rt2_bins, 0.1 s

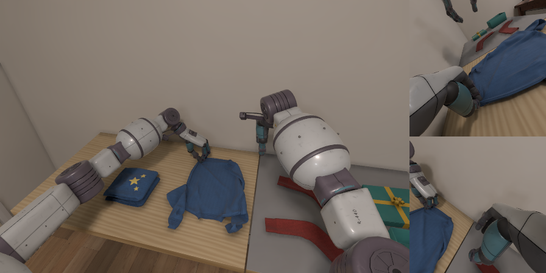R 971 -175 215, 0 1 -100, 97 26 0, 56, tips 21 20 153, 30 96 155, 5 96 155. L 1018 123 19, 2 -7 -100, -31 95 -7, 0, tips 17 -57 149, 28 -67 154, 5 -68 153. Camera 226 -302 752, 75 37 -56, 42 -91 -4

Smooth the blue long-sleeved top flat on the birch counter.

0 128 128 128 128 128 128 135 128 128 128 128 128 128 128 128 128 128 128 128 128 128 128 255 128 127 128 128 128 128 128 128 128
